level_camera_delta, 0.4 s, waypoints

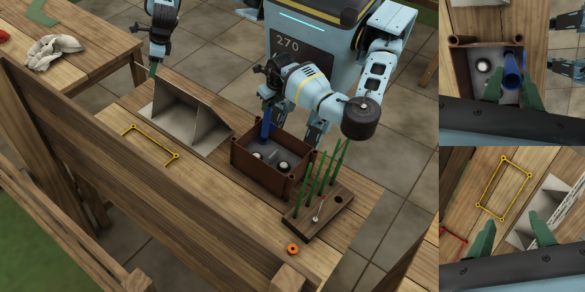R -236 802 1043, -31 95 -1, -8 -1 100, 53. L 179 934 990, -8 99 13, 83 -1 56, 27. Base. Camera 1195, 0 76 65, 100 0 0

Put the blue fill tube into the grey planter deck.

R500499500 L496504504500501501495 B500500500
